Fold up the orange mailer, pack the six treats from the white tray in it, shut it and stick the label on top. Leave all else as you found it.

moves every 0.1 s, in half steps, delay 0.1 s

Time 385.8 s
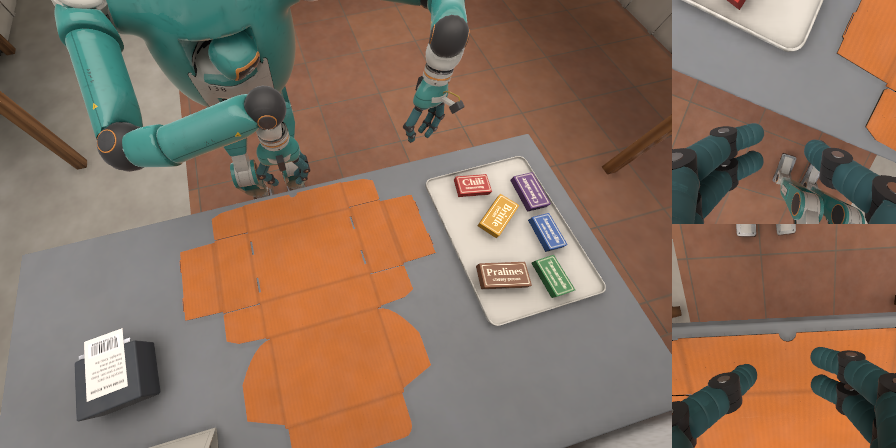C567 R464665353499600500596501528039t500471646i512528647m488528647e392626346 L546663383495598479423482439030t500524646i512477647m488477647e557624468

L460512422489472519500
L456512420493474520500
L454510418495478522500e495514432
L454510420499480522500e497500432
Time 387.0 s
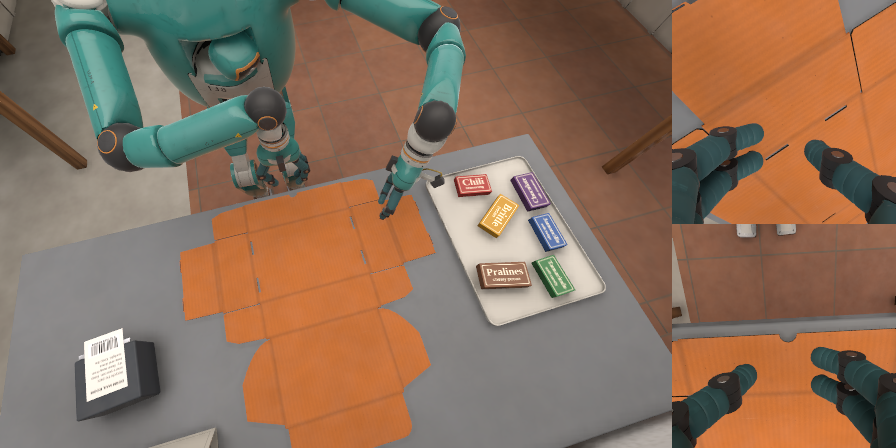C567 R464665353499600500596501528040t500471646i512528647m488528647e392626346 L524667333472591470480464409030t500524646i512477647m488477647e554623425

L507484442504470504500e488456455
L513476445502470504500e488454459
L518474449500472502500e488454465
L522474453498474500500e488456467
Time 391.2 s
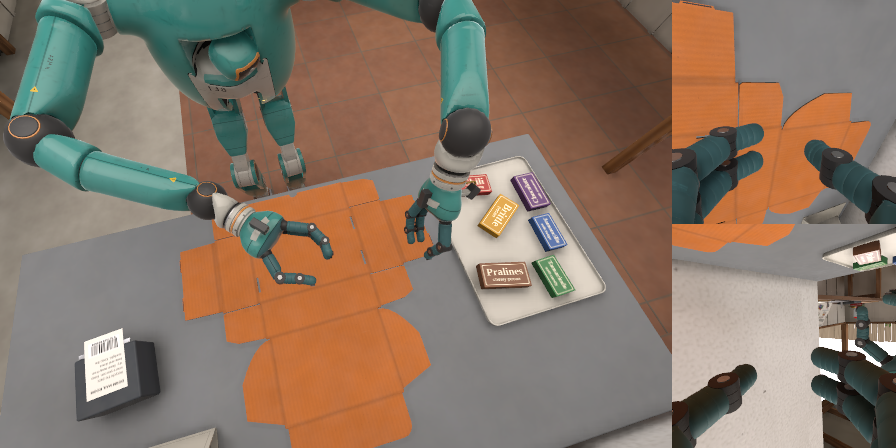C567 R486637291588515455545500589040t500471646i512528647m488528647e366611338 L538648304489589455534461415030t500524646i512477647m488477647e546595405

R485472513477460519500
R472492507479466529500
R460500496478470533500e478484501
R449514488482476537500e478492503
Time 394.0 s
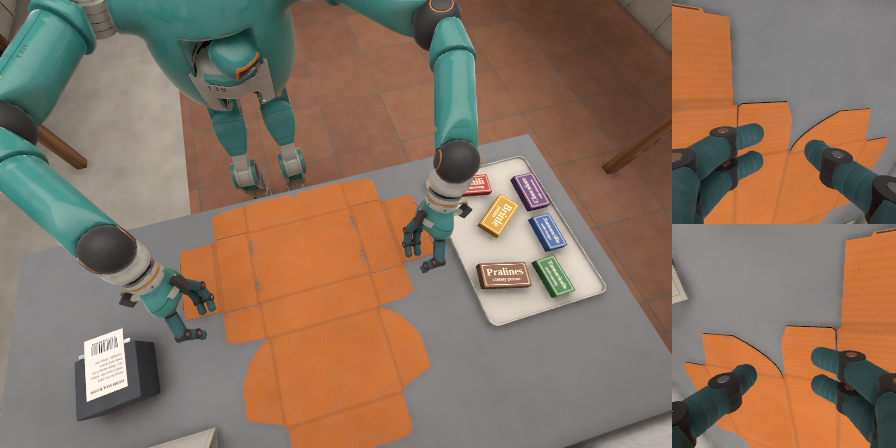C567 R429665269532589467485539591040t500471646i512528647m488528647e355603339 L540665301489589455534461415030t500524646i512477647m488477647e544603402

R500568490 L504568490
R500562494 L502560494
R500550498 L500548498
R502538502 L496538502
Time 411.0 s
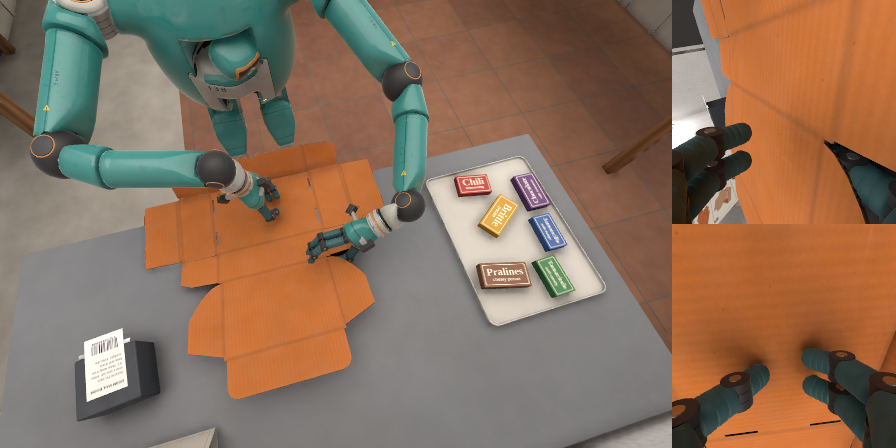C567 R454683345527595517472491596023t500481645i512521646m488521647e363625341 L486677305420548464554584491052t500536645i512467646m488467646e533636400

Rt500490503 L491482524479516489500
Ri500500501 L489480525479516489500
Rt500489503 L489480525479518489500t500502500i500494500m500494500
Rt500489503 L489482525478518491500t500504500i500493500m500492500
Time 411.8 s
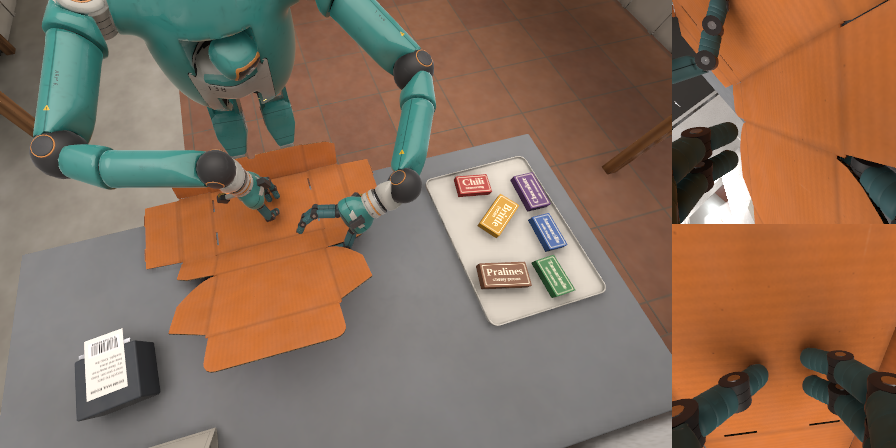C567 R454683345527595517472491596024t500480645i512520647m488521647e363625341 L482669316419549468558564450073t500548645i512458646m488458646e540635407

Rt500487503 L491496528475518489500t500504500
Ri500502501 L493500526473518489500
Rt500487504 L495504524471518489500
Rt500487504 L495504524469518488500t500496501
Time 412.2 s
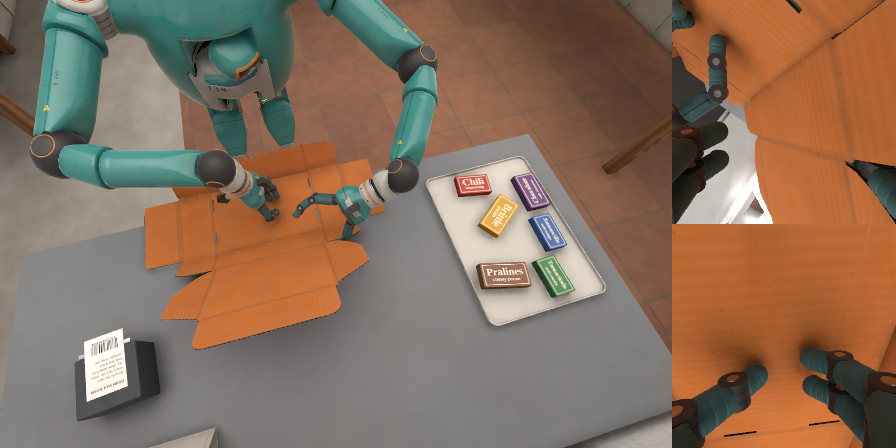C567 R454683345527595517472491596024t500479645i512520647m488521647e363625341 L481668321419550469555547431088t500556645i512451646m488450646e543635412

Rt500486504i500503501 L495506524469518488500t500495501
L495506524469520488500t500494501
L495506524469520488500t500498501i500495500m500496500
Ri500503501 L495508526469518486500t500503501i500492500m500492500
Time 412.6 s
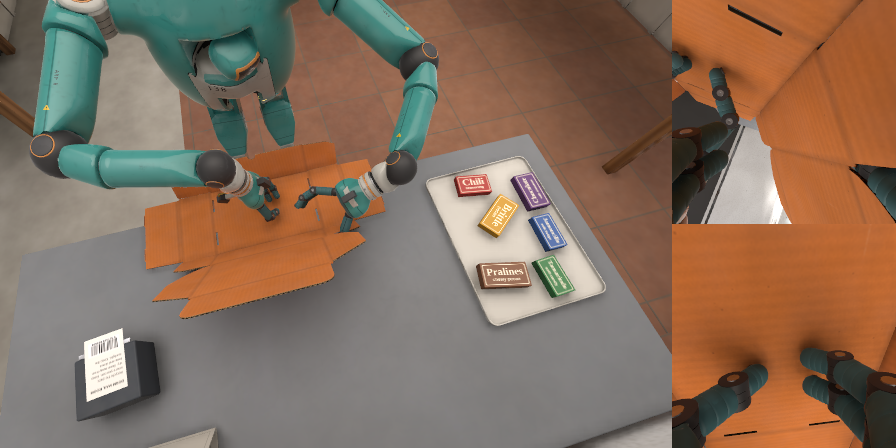C567 R454683345527595517472491596024t500479645i512520647m488521647e363625341 L481669326419549468548524415087t500555645i512450646m488450646e545637417

L493510526469518486500t500503501
Ri500504501 L493512528469518488500t500502501
L493516528469518488500t500500501i500498500
L493516526471516489500t500506500i500493500m500493500
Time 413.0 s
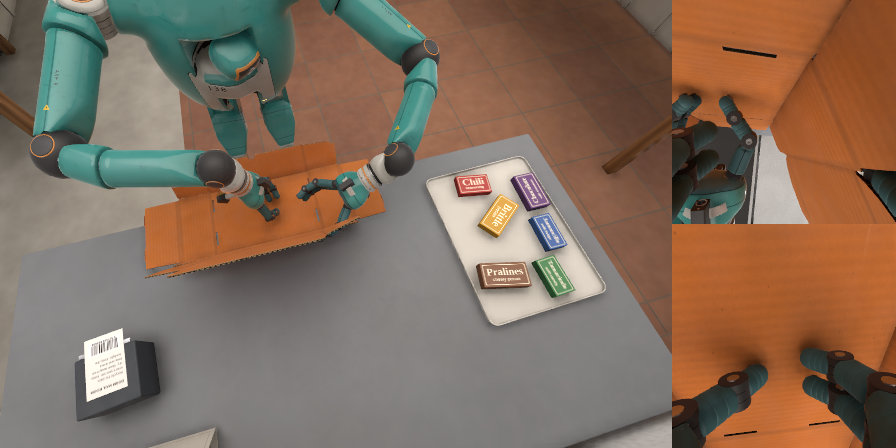C567 R454683345527595517472491596024t500479645i512520647m488521647e363625341 L481671331420549466538498408101t500561645i512443647m488443646e547639422

L493514524474514491500t500506500
Rt500485503i500504501 L491512522480510493500t500505500
L491510520484506493500t500502500
L491510518486506495500t500500501
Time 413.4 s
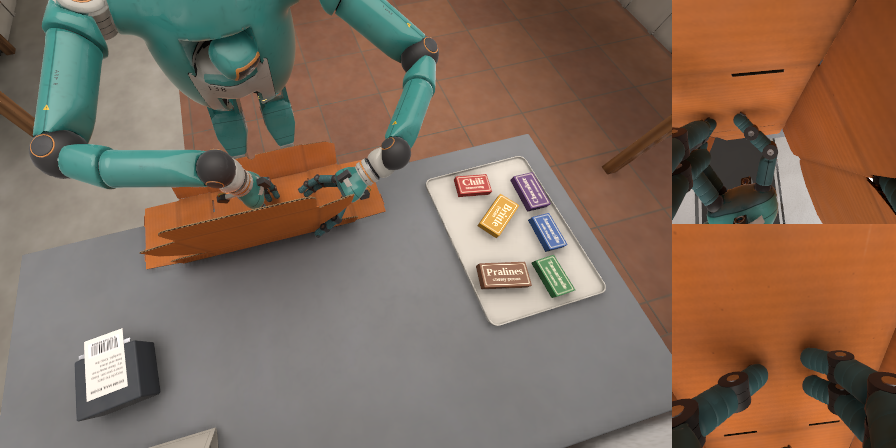C567 R454683345527595517472491596024t500479645i512520646m488521647e363625341 L480673336420547464530480407116t500570645i512437647m488437647e548642428

L491508516488506495500t500498501
Ri500505501 L491508516488504495500
L491510514488504495500t500495502
L492516510t500495502
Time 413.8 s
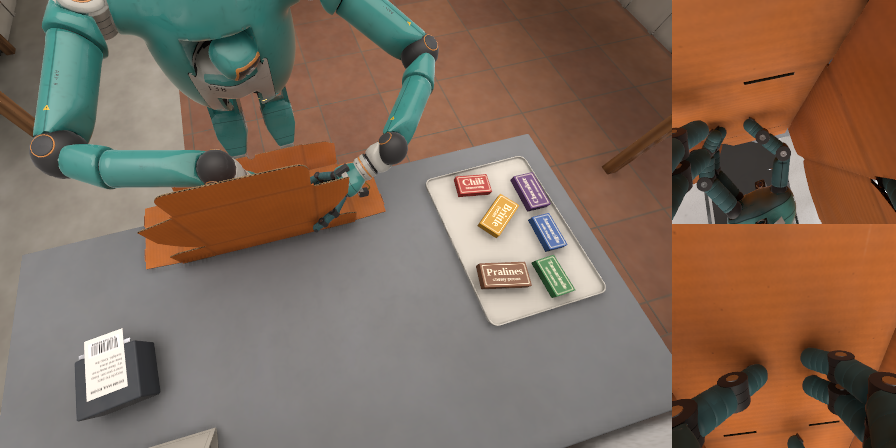C567 R454683345527595517472491596025t500479645i512521646m488521647e363625341 L479674339420546461528470409117t500571644i512437647m488436647e548643432

L494522506498502498500t500494502
R498518498t500486503 L494526502t500494502
R496512496t500481503i500509501m500504500 L496528502t500493502
R486484489t500471501i500519500m500513500 Lt500493502
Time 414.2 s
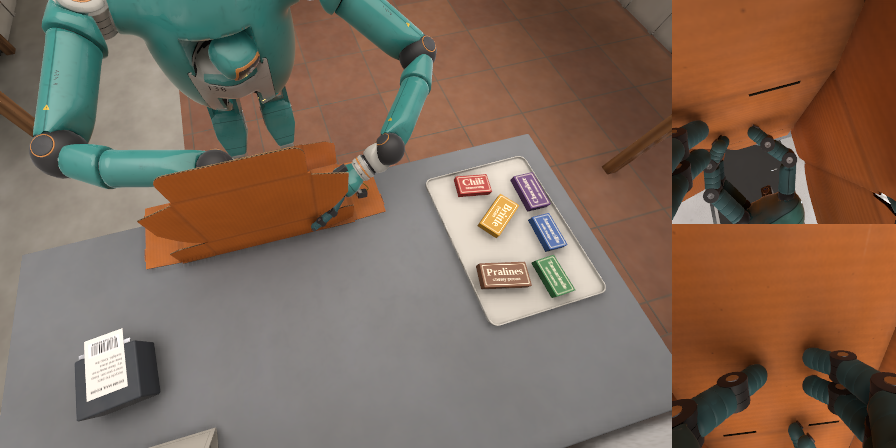C567 R454683346527595517472491596026t500479645i512522646m488521647e363625341 L479677339420546460526467409115t500568645i512437647m488436647e548645434

R473454481502500500500t500463499i500524499m500518500 L498520504t500493501
R451452480500500494500t500482498i500512499 Li500499500
R427472478498500490500t500503499i500503500
R415486476498500490500t500511500i500497500 Lt500496501
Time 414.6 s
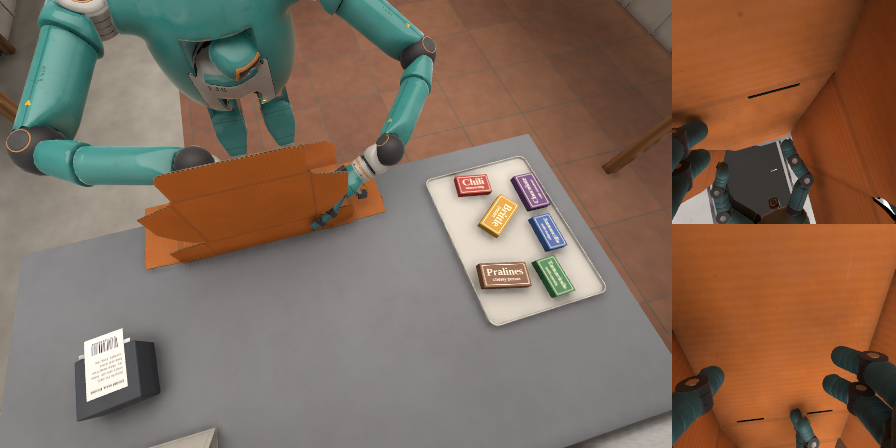C567 R445675342529594517472492596076t500447645i512543646m488538647e356621341 L479677339421546460526467409111t500564645i512436646m488436647e548645434

R413490476501500488500t500510500e401484523
R411494476499500488500
R411494476499500488500
R411492476498500490500 Lt500497501
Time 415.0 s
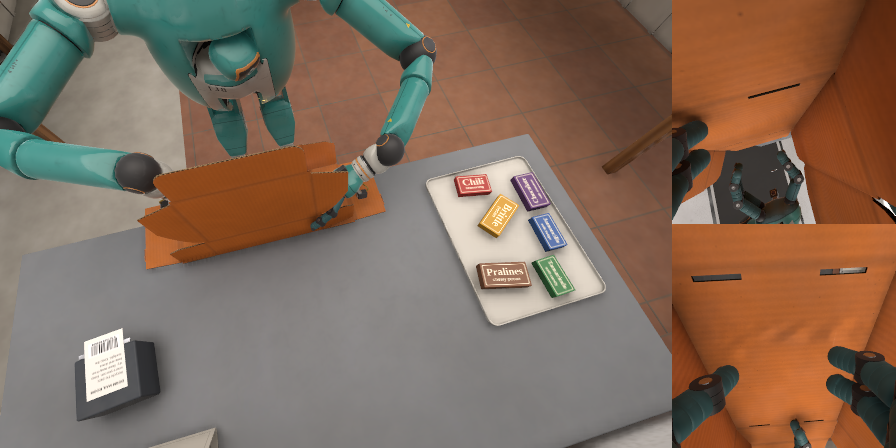C567 R426673337538591515472496596065t500458645i512540646m488540647e334618346 L479677339421546460526467409111t500564645i512436647m488436647e548645433

R411492476498500490500
R411494476499502488500 Lt500498501
R417494478499500488500
R451496486
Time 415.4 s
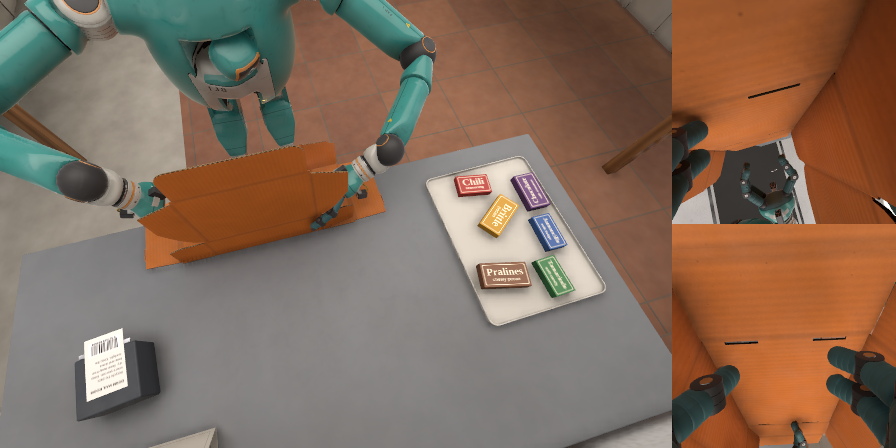C567 R406671331546588514472500596064t500458645i512540646m488540647e315614356 L479677339421546460526467409111t500565645i512436647m488436647e548645433

R484500495
R500502498
hold
Li500499500
hold
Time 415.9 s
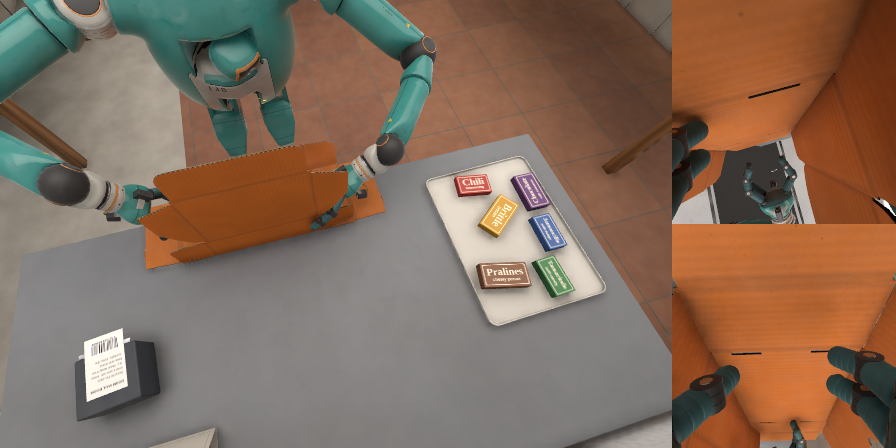C567 R403671330548587514472500596064t500458645i512540646m488540647e311612360 L479677339421546460526467409111t500565645i512436647m488436647e548645433

R483506489502502494500t500496500i500505500m500505500
R451512474505502484500 Li500498500
R426518460507502476500
R418520456507502474500m500502500
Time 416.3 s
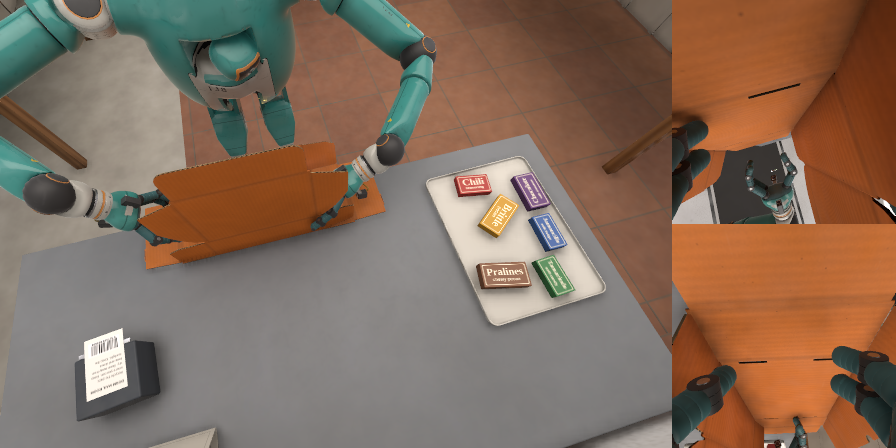C567 R396672327554583515473500596071t500455645i512544646m488543647e308612363 L479677339421546460526467409112t500565645i512436647m488436647e548645433

R443518441505502478500t500495500i500505500m500505500
R486510415505500482500
R534508424505496488500t500493500i500507500m500507500
R576506464502492494500t500495500m500506500
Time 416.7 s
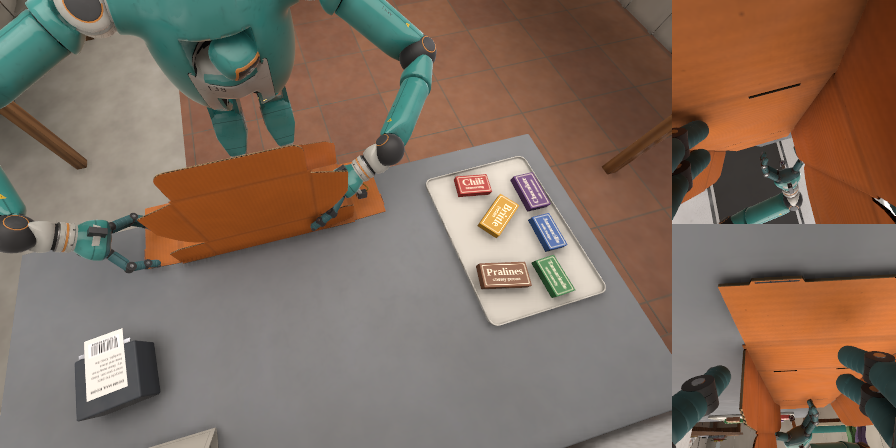C567 R388675312567572519473500596080t500451645i512548647m488548647e307618364 L479677339421546460526467409111t500565645i512437647m488436647e548645433

R582504512500484498500t500494500i500506500m500506500
R558502547498478500500t500495500i500505500m500505500
R517500563498472502500i500504500m500504500
R479500565500468502500
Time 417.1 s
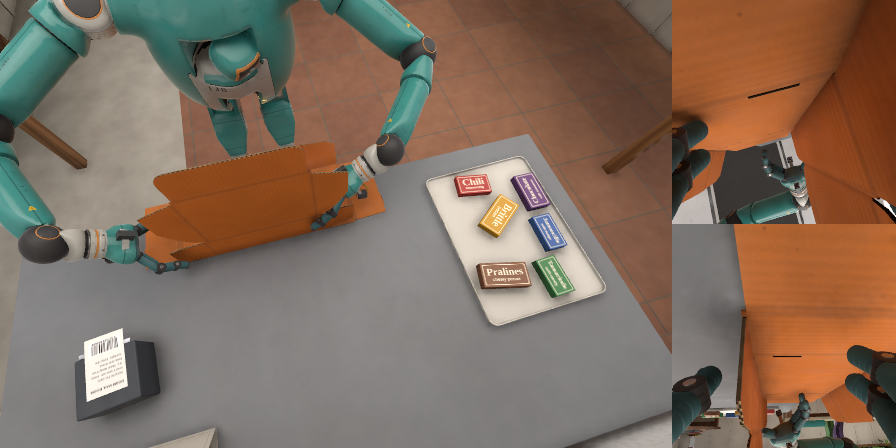C567 R402676316565571528460500592094t500444645i512555647m488555647e317624357 L479677339421546460526467409112t500565645i512436647m488436647e548645433

R469498559500466502500t500497500i500503500m500503500
R484498549496466504500 Lt500498501
R502498540494466508500t500497501i500504500m500504500
R514498533491466512500e523488479
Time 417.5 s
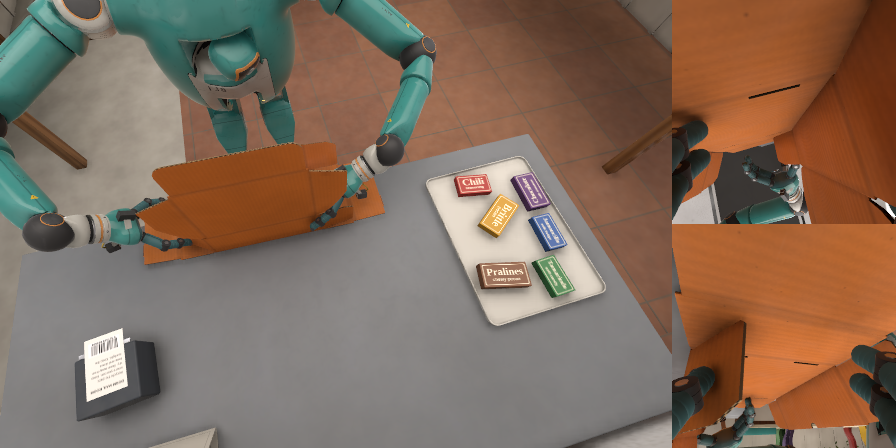C567 R396675329554574541438501579102t500439645i512558647m488558647e314622359 L478677339420546461526468409111t500565646i512436647m488436647e548645433

R533500530491468512500
R557502527489468512500
R537504518489482512500t500498500i500504500m500504500
R478504501492510510500
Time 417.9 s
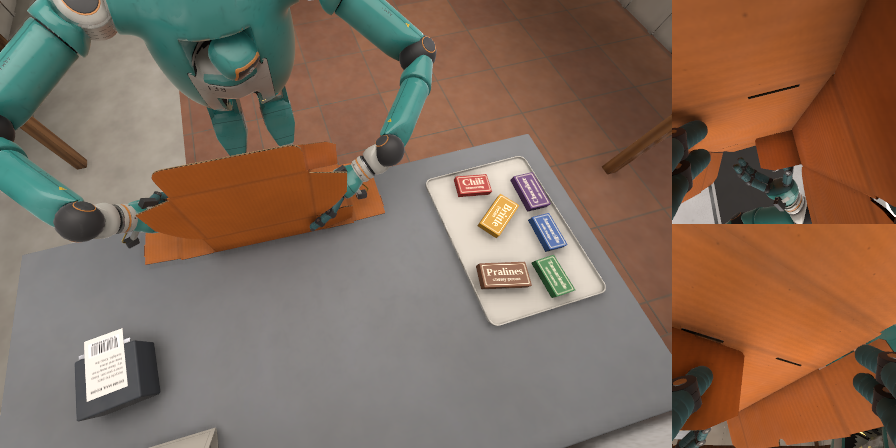C567 R404676335537581546422500562105t500438646i512560647m488560647e321621353 L478677339420546461525468409112t500565646i512436647m488436647e547645433

R436504493494530506500t500496499
R436504493496534506500t500497499
R446502493496534506500t500499500
R446504491496534506500t500501501
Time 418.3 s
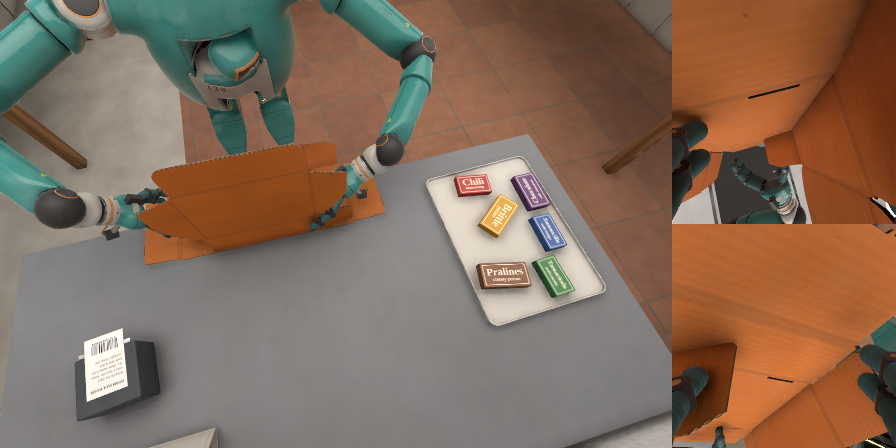C567 R393676334540585534436500577113t500434645i512564647m488564647e312616359 L478677339420547461525468409112t500565646i512436647m488436647e547645433

R448504507496536506500 Li500498499
R458504536496536504500t500501500
R465502560498534504500 Lt500499500
R464502574498534504500
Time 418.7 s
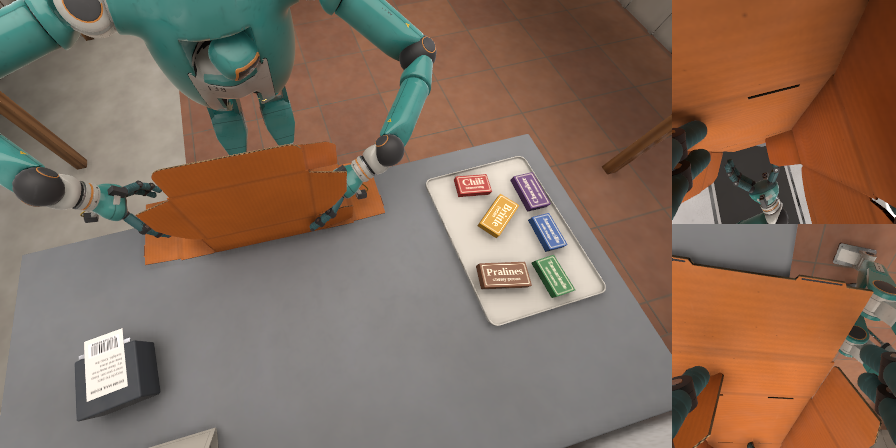C567 R382677339544587519460500591112t500435646i512564647m488564647e301607370 L478677339420546461526467409112t500565646i512436646m488436647e547645433

R491504566498534504500
R542506542500534502500
R574506510502532500500 Lt500498501i500498500
R573504479502528500500
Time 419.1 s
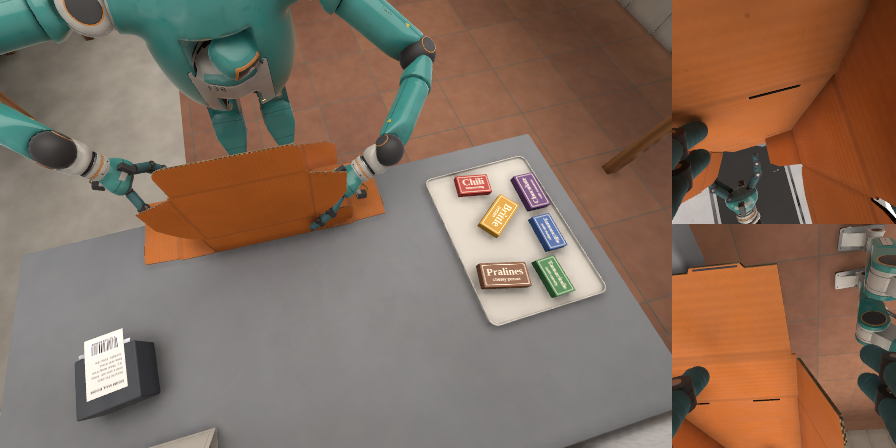C567 R385678350546588507484501599112t500435645i512564647m488564647e295598378 L478677339420546461526467409112t500566645i512436646m488436647e547645433

R549504446500520500500 Lt500497501
R522504417500512500500e528530463
R522504417 Li500498501
R545504440500496502500m500499500
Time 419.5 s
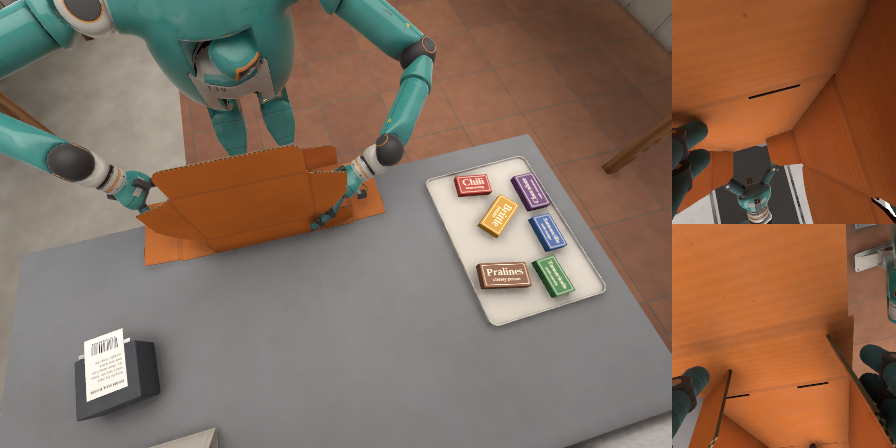C567 R394679337546589501497500600113t500435645i512564647m488566646e301608369 L478677339420546461526467409112t500566645i512436646m488436647e548645433

R565504475500488504500 Li500498500
R576504512500480506500m500496501 Lt500497501
R575502530498478506500m500497501
R571502527498480506500m500498500
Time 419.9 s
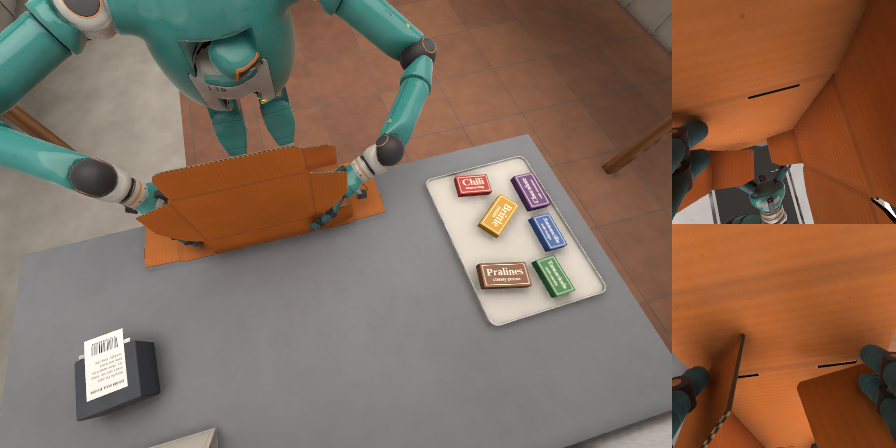C567 R408679334543590507485500599112t500435645i512564647m488564647e312617359 L478677339420546461526468409112t500565645i512436647m488436647e548645433

R569502521498486506500
R567500517500492506500
R563500515500494506500
R559500515498494506500m500502500 Li500498499
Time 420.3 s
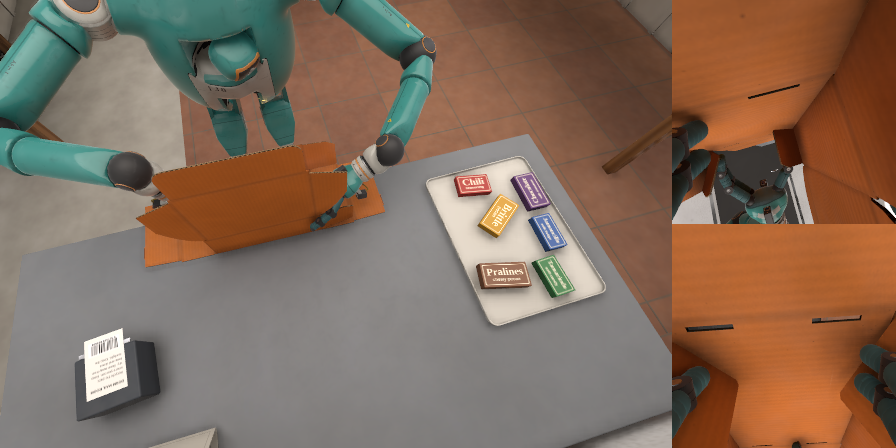C567 R422679339538592509476500597110t500435646i512564647m488561647e325622351 L478677339420546461526468409112t500565645i512436647m488436647e548645433

R545500512498496504500
Rm500503500
R504502500
R500502500 Lt500497501
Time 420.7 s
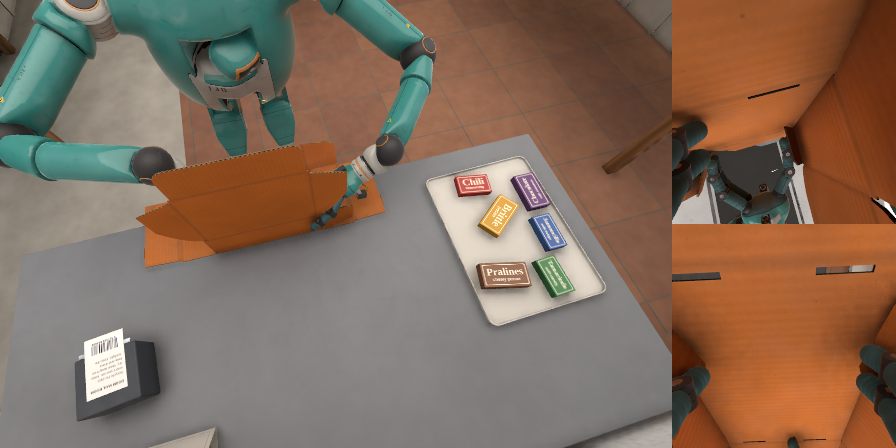C567 R430679341536593509474500597111t500435646i512564647m488563647e335624347 L478677339420546461526467409112t500565645i512436646m488436647e548645433

hold
hold
Rm500502499
R476500493500498498500e478486509
R435496481502498494500t500499500
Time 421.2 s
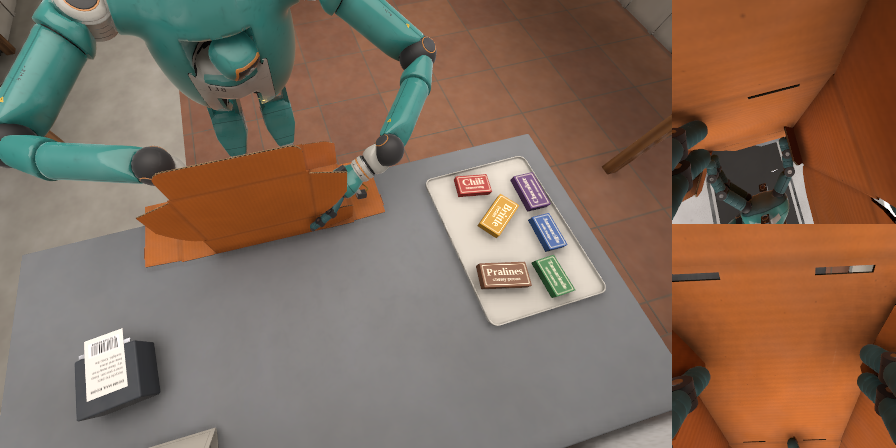C567 R430679341536593509474500597111t500435646i512564647m488564647e335624347 L478677339420546461526467409112t500565645i512436646m488436647e548645433

R407492470502500492500
R401494467502500492500
R415492474496492490500t500508500i500492500m500491500
R434490489490482490500t500512500i500489500m500487501 Li500498500
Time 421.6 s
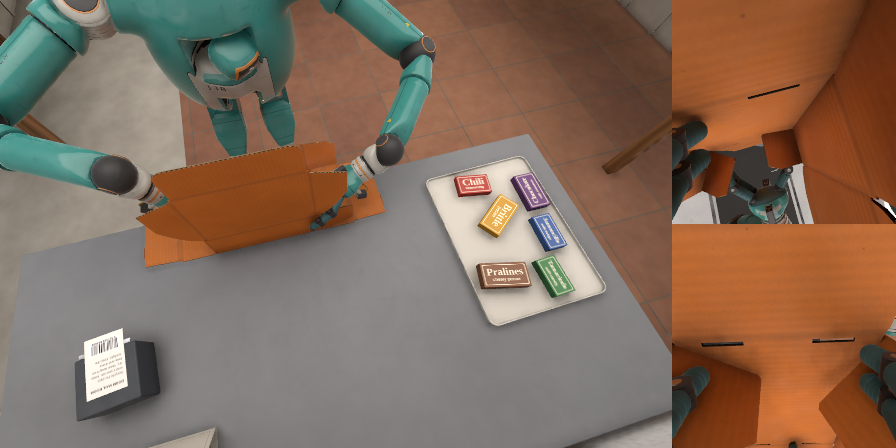C567 R412678336540591511473501596113t500435646i512564647m488565646e319618355 L478677339421546461526467409112t500565646i512436646m488436647e547645433

R448486499485476487500t500506500i500501500m500498501
R456486504481474487500t500511501i500492501m500491501
R460488504481472487500t500496500i500497500m500496500
R462488502481470485500t500498499i500497499m500497499
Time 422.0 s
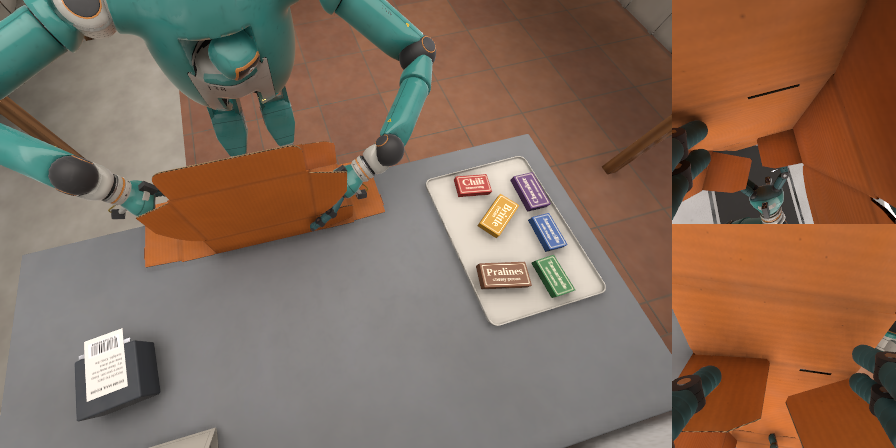C567 R400675335547588508459514590095t500445646i512558647m488557647e307612364 L478677339420546461526467409112t500565646i512436647m488436647e547645433

R460488500481470485500t500505499i500493499m500497499
R458492502479470487500t500510500i500496500m500496500
R458494502479470487500t500509500i500495500m500495500
R460496502481470485500t500501500i500495500m500495500
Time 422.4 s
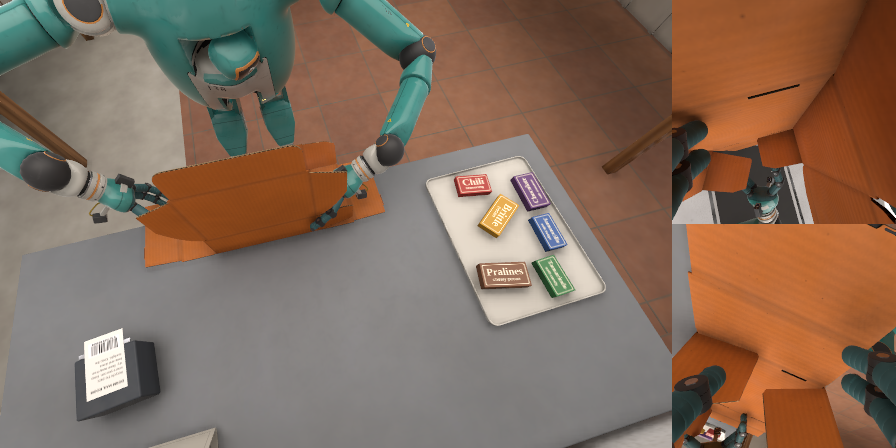C567 R391673335555583506443532575083t500450646i512550647m488550646e299606373 L478677339420546461526467409112t500565646i512436647m488436647e547645433

R458498502481470485500t500499500i500496500m500496500
R458502502481470487500t500500499
R458504502479470487500t500501500
R458504502479470485500t500506500i500494500m500494500
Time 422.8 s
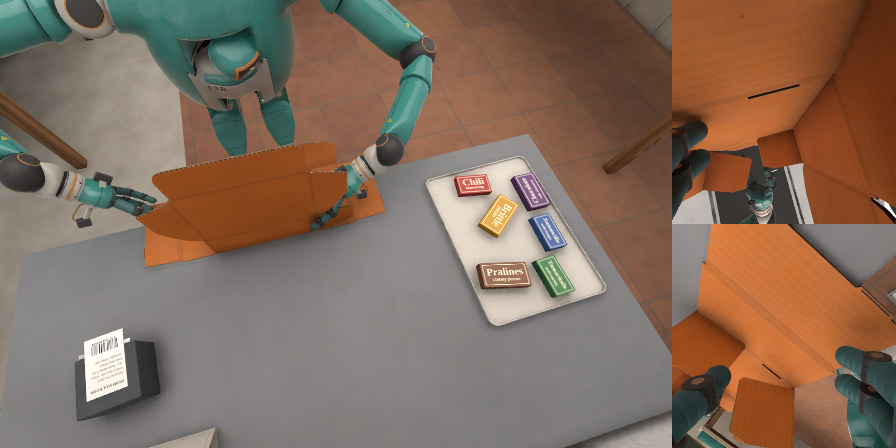C567 R382672336562578507433549555077t500452645i512546647m488546647e294601380 L478677339420546461526467409112t500565646i512436647m488436647e547645433

R458500502481470485500t500502500i500499500m500499500e491476520
R458498502481470485500t500504500i500497500m500497500e495482516 Li500498500
R458500502479470487500i500497500m500497500
R460508504479470487500t500506500i500495500m500495500
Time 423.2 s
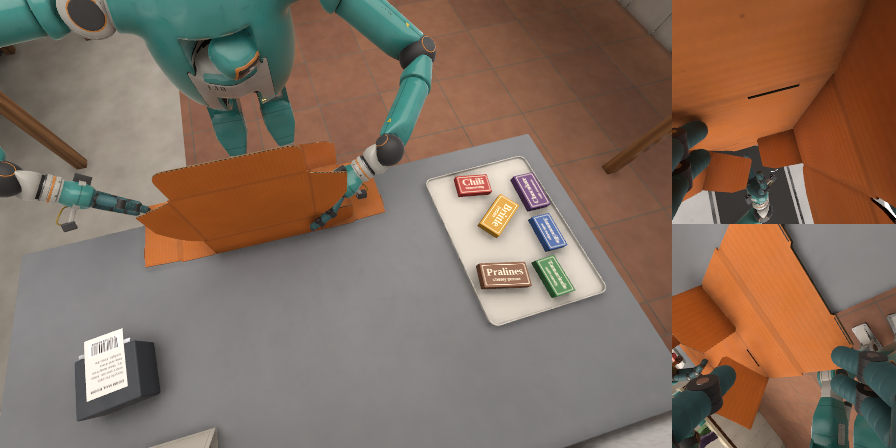C567 R372672336569572510429564531070t500455645i512543647m488543647e292597384 L478677339420546461526467409112t500565646i512436647m488436647e547645433

R466514502479470485500t500518497i500486498m500486498
R478532507481470485500t500504500i500497500m500497500
R481546511481472487500t500497500i500502500m500502500
R477556511481472487500t500492501
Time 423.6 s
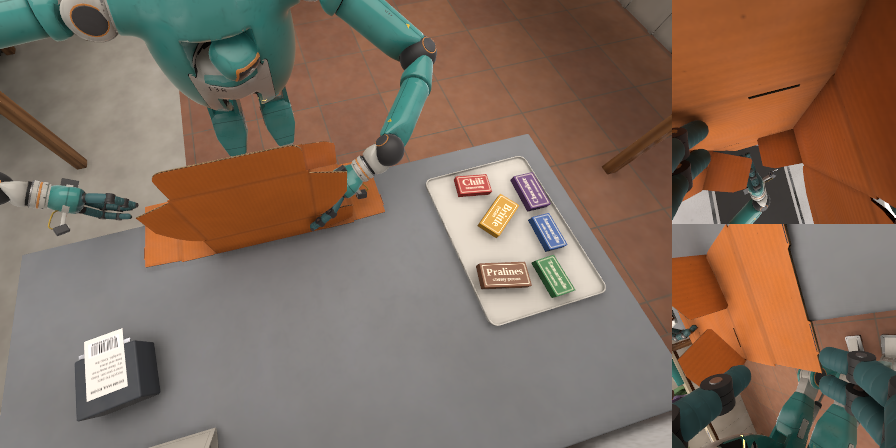C567 R365675338574566515433574505048t500468644i512533646m488533646e291600386 L478677339420546461526468409111t500565646i512436647m488436647e548645433

R497546512485476489500
R537520514490484494500i500502500
R563502515494492498500
R569496515
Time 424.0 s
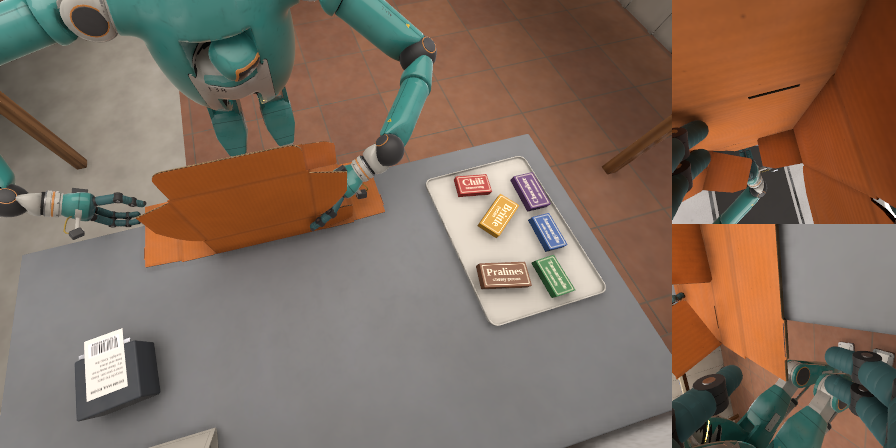C567 R366684341576562520440579485061t500460645i512538646m488538646e291611386 L478677339420546461526468409111t500565646i512436647m488436647e548645433

R553496513
R526498505
Li500497499
hold
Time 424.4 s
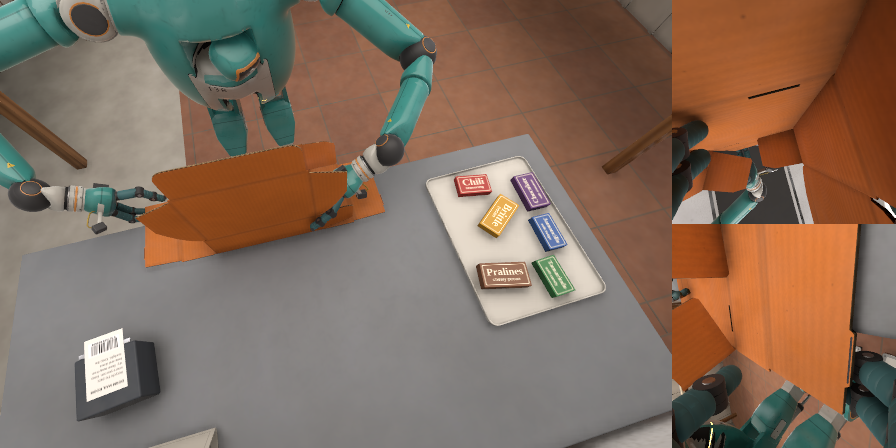C567 R377683343576562520441579483061t500460645i512539646m488538646e292613384 L478677339420546461526468409111t500565646i512436647m488436647e548645433

hold
R506468500502500494500 Lt500498500
R516436497502500490500
R531434485e504476490
R545448472502500496500e515498473
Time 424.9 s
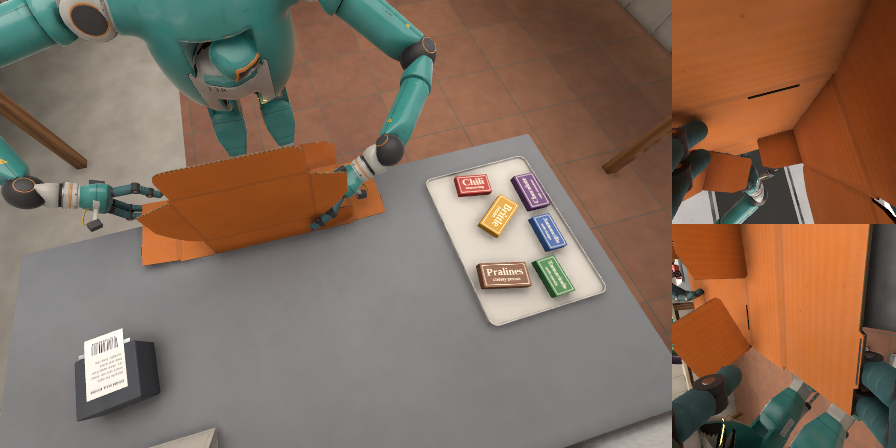C567 R378676343578559521443581484062t500460645i512539646m488539646e291610385 L478677339420546461526468409112t500565645i512436646m488436647e548645433

R556456463 Lt500498501
R562462461i500499500
R566460465
R567460475i500498500
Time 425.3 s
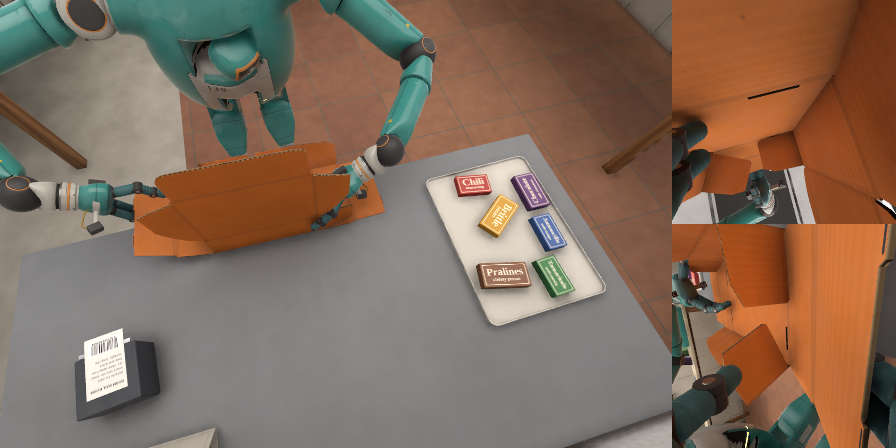C567 R390666336579557522445582485063t500460645i512540646m488540646e296612378 L479677339420546461527468409113t500566645i512436646m488436647e547645433

R569460489m500498500
R568460503m500498501 Lt500496502i500498500
R564466511i500497500
R552472510t500499500i500498500m500499500
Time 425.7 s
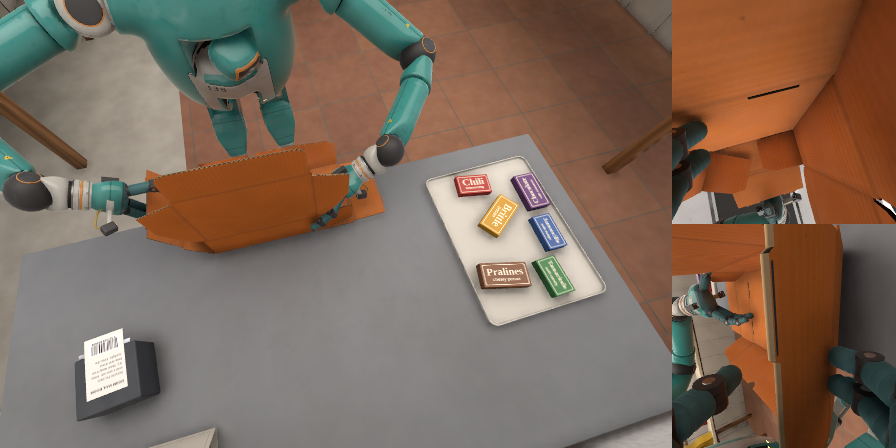C567 R404657334579558522445582485063t500460645i512540646m488540646e302614370 L478677339420546461527468409113t500566645i512436646m488436647e547645433

R494474498m500499500
R435474483
R407476475
R405478475500500500500
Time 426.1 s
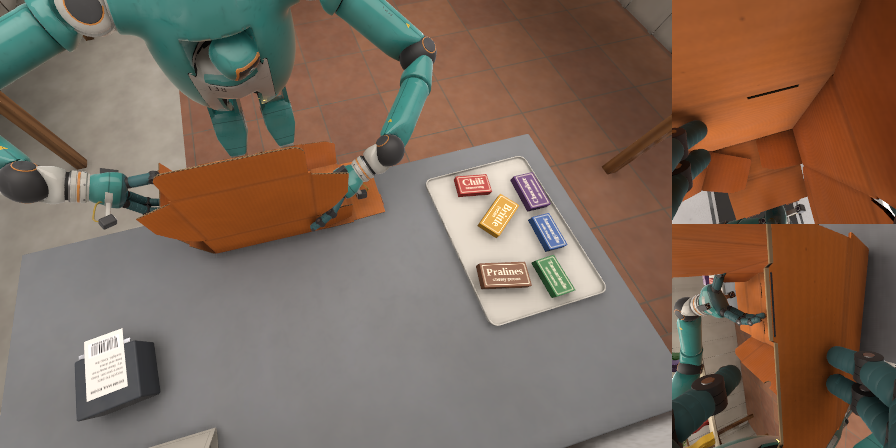C567 R403651334579558521445582485063t500459645i512540646m488540647e301611370 L479677339420546460526468409112t500565646i512436647m488436647e547645433

R407492473i500500501m500500499
R405510471500500502500i500501500m500501500e485474523
R403520471m500501500e489480517
R405524471500500504500 Lt500497500
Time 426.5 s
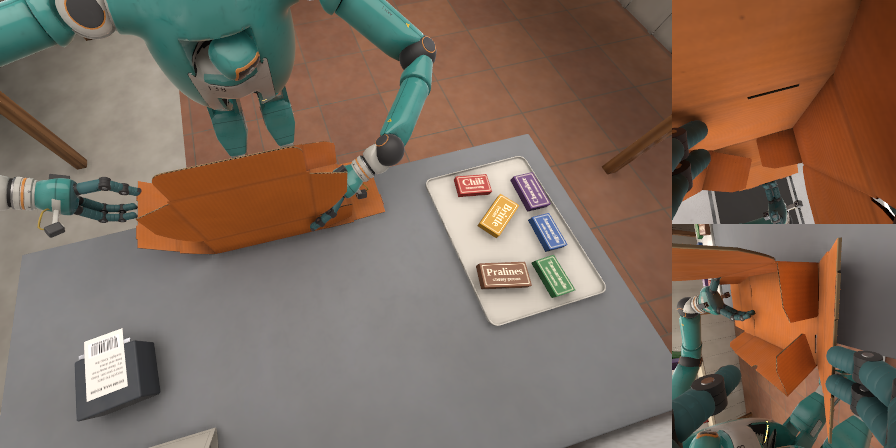C567 R383649328579558521444582485063t500459645i512540647m488539646e296604377 L478677339420546461526467409112t500565646i512436647m488436647e547645433

R421550476500500506500
R441576481498498506500 Li500498499
R462598490498498510500
R486600495497500512500
